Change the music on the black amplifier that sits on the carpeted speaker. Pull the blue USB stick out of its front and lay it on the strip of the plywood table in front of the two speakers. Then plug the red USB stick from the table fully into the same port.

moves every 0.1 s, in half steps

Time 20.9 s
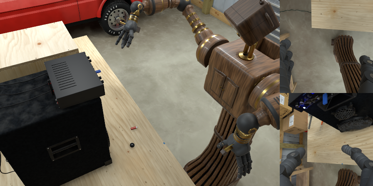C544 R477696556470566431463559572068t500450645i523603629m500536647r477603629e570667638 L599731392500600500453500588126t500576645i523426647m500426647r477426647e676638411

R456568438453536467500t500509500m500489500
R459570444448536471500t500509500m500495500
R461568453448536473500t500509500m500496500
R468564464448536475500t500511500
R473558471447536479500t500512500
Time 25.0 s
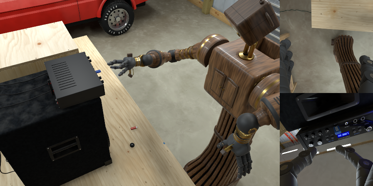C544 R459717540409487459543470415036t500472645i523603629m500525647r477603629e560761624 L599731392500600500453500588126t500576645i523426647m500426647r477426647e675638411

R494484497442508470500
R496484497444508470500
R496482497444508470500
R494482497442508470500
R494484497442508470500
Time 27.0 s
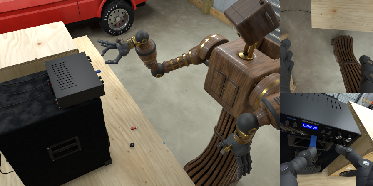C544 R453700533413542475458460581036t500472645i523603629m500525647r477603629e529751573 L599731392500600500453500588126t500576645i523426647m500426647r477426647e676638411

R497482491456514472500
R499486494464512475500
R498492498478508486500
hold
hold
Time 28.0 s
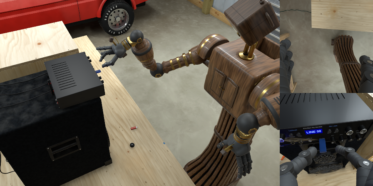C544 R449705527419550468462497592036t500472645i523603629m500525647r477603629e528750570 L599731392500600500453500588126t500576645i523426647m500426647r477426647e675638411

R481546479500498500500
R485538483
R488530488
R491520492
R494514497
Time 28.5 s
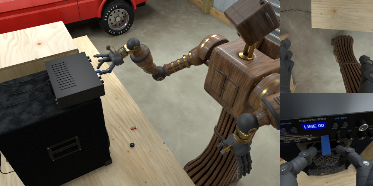C544 R445713523420550468461497592036t500472645i523603629m500525647r477603629e532755568 L599731392500600500453500588126t500576645i523426647m500426647r477426647e675638411

R496508499
R498504500
R500500500
hold
Rt500505500m500495500
Rt500512500m500487500
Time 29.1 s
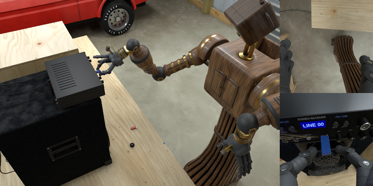C544 R444714523420550468461497592034t500473645i523603629m500525647r477603629e532756568 L599731392500600500453500588126t500576645i523426647m500426647r477426647e675638411

Rt500512500m500487500
Rt500509500m500492500
Rt500508497i500499501m500488495r500499501
Rt500518491i500496503m500473485r500496503
Rt500527485i500493505m500460473r500493505
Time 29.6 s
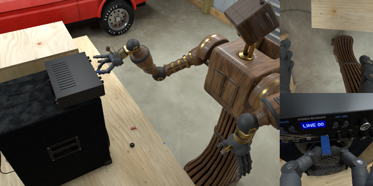C544 R444714523420550468461497592013t500483645i523601631m500514646r477601631e532756568 L599731392500600500453500588126t500576645i523426647m500426647r477426647e675638411

Rt500527485i500494505m500460473r500494505
Rt500528485i500494505m500459473r500494505
Rt500527485i500493505r500493505
Ri500493505r500493505
Ri500493504r500493504
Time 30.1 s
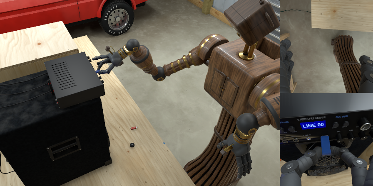C544 R444714523420550468461497592011t500485644i523591639m500513646r477591639e532756568 L599731392500600500453500588126t500576645i523426647m500426647r477426647e675638411

Ri500493504r500493504
R504498503
R509498506i500494503r500494503
R515496507
R522496512i500496502r500496502
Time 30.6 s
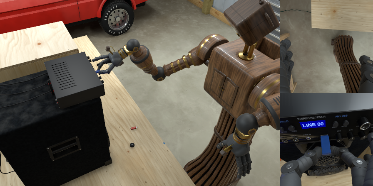C544 R444715523420550468461497592011t500485644i523582643m500513646r477582643e532756568 L599731392500600500453500588126t500576645i523426647m500426647r477426647e675638411

R530496515i500496502r500496502
R534494516
R528496515
R513500506
hold
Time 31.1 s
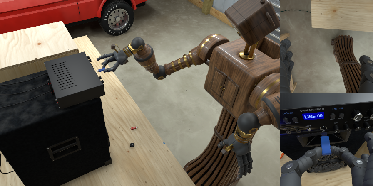C544 R451714526419550468461497592011t500485644i523578645m500513646r477578645e533758573 L600731393500600500453500588126t500576645i523426647m500426647r477426647e676638411

hold
hold
hold
hold
R503498505
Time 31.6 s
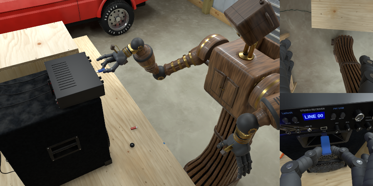C544 R450714526420550468461497592011t500485644i523578645m500513646r477578645e533758573 L599731392500600500453500588126t500576645i523426647m500426647r477426647e675638411

R503498505
R502498502
hold
hold
hold
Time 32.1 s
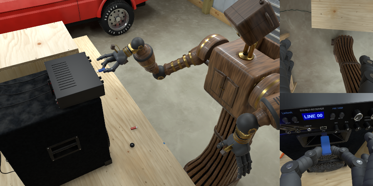C544 R451714526420550468461497592011t500485644i523578645m500513646r477578645e533758573 L599731392500600500453500588126t500576645i523426647m500426647r477426647e675638411

R522502514500502500500t500525488m500462476
R540512527502504498500t500519491i500499500m500469482r500499500
R544532536505506497500t500516493m500474486
R542552540505508493500t500513495m500477489
R536572541508510489500t500512496m500480491
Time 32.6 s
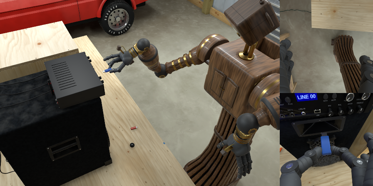C544 R460721533420553473465495594012t500484644i523577645m500514646r477577645e537762584 L599731392500600500453500588126t500576645i523426647m500426647r477426647e675638411

R528586537508512487500t500511496m500482492
R521594532508512487500t500510496m500483493
R514596527508510487500m500484493
R504598523508510487500t500509497m500485494
R498598522506508487500m500486494
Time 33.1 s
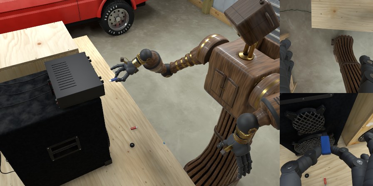C544 R465747542424564485474491596013t500483645i523577645m500514646r477577645e549771595 L599731392500600500453500588126t500576645i523426647m500426647r477426647e675638411

R494600521504508489500
R492600521504508489500
R490600521504506489500t500509497m500487495
R489598518504506490500
R487598518504508490500
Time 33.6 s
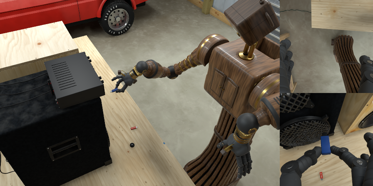C544 R462775548431572493480490597013t500483645i523577645m500514646r477577645e559778599 L599731392500600500453500588126t500576645i523426647m500426647r477426647e675638411

R487598518504508490500
R489600518501506492500
R488600520501506492500
R490600521501506492500
R491598519501506492500
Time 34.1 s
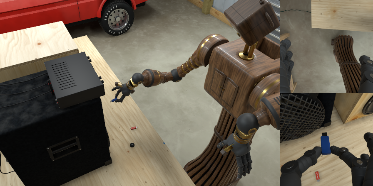C544 R459803553437578498485490598013t500483645i523577645m500514646r477577645e566783597 L599731392500600500453500588126t500576645i523426647m500426647r477426647e676638411

R491600519503508492500
R489598516503508492500
R489598516503506492500
R489598518501506492500
R489600518501508492500
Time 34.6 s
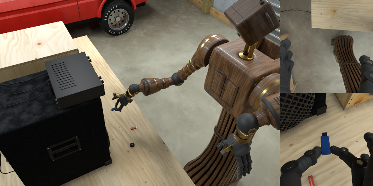C544 R456828558443582504490488599013t500483645i523577645m500514646r477577645e568786590 L599731392500600500453500588126t500576645i523426647m500426647r477426647e676638411

R491600519503508492500
R493596519503506494500
R497592518501506494500
R503582517501506496500
R510572512501504496500
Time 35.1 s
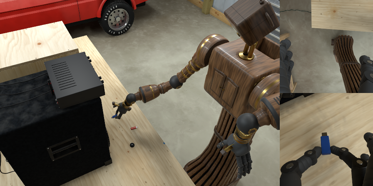C544 R455857564449586509496487599013t500483645i523577645m500514646r477577645e565786582 L599731392500600500453500588126t500576645i523426647m500426647r477426647e676638411

R513556506
R516542503
R516530501
R512520502
R508514501
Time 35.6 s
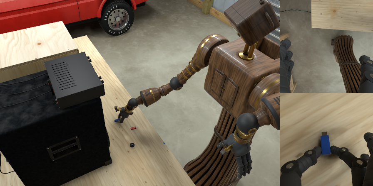C544 R458868565450586509497487599013t500483645i523577645m500514646r477577645e565787579 L599731392500600500453500588126t500576645i523426647m500426647r477426647e675638411

R506512501t500506498m500490497
Rt500502499m500497499
Rt500499500m500501500
R500500500t500498500m500502500
Rt500496500m500503499
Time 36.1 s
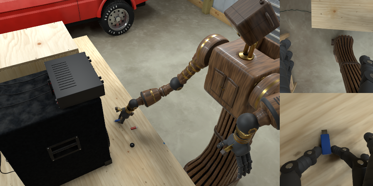C544 R459870565450586509497487599016t500482645i523577645m500516647r477577645e565787579 L599731392500600500453500588126t500576645i523426647m500426647r477426647e675638411

Rt500495500m500503499
Rt500491500i500512494m500507500r500512494
Rt500490500i500514493r500517491
Rt500490500i500514492r500518489
Ri500513491m500502500r500513491
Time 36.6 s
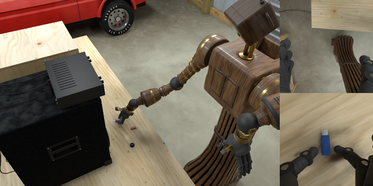C544 R459870565450586509497487599031t500474644i523590639m500523647r477592637e565787579 L599731392500600500453500588126t500576645i523426647m500426647r477426647e675638411

Rt500494501i500512491r500509493
Rt500496501i500509493r500506495
R500500500t500497501
R500498500t500498501i500502498r500502498
hold
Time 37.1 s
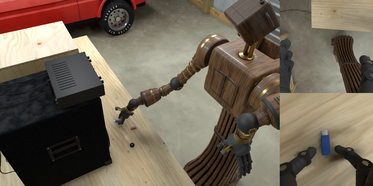C544 R459869565450586509497487599036t500471645i523602630m500524647r477602630e565787579 L599731392500600500453500588126t500576645i523426647m500426647r477426647e675638411

Rt500500501
hold
Rt500501501
Rt500502500
hold
Rt500502500
Rt500503500
R496502499t500503499
R496504499
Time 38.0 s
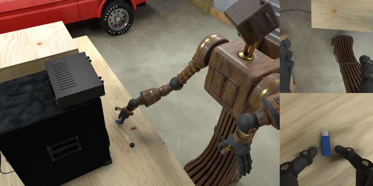C544 R458869564450586509497487599032t500474645i523602629m500524647r477602629e565787579 L599731392500600500453500588126t500576645i523426647m500426647r477426647e675638411

hold
hold
R500480500502498500500
R502460500504492499500
R507464497513472498500
R511482494519452495500
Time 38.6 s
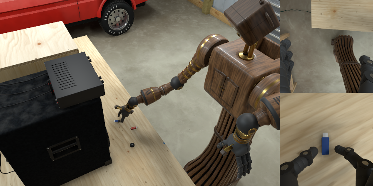C544 R459864564450586508487483598032t500475645i523602629m500524647r477602629e567788582 L599731392500600500453500588126t500576645i523426647m500426647r477426647e675638411

R515492493521444494500
R513494494521440494500
R515496495523440494500
R515496493523440494500
R518494491521438494500
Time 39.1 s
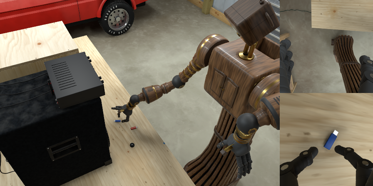C544 R463862562453588500437466570032t500475645i523602629m500524647r477602629e570788586 L599731392500600500453500588126t500576645i523426647m500426647r477426647e675638411

R519494493520438491500
R519494493520438491500
R519494493519438493500
R520496491519438495500
R518498491519438495500
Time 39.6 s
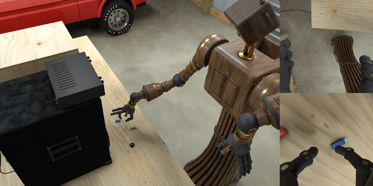C544 R468861560461592492410463522032t500475645i523602629m500524647r477602629e571788589 L599731392500600500453500588126t500576645i523426647m500426647r477426647e675638411

R518498491519438495500
R516496491519438495500
R516498491519438495500
R516498491517438495500
R516500491515436493500
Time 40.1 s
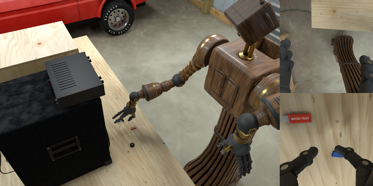C544 R473861557471595489413469461032t500475645i523602629m500524647r477602629e570788589 L599731392500600500453500588126t500576645i523426647m500426647r477426647e675638411

R516500491515436493500
R516500491515436495500
R516498491513438494500
R514498490514438492500
R514498490514436492500
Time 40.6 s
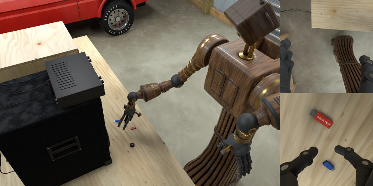C544 R478861554486598489455484412032t500475645i523602629m500524647r477602629e567787585 L599731392500600500453500588126t500576645i523426647m500426647r477426647e675638411

R516498491512436492500
R516498491512436492500
R516500491511438494500
R514498490509440493500
R513498494509446493500
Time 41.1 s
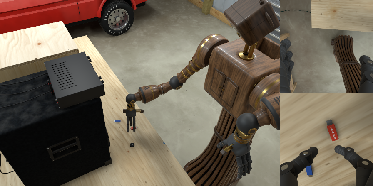C544 R482861551497600494513495401032t500475645i523602629m500524647r477602629e564786580 L599731392500600500453500588126t500576645i523426647m500426647r477426647e675638411

R511500496507456495500
R507500497503476496500
hold
R500498500500500500500
hold
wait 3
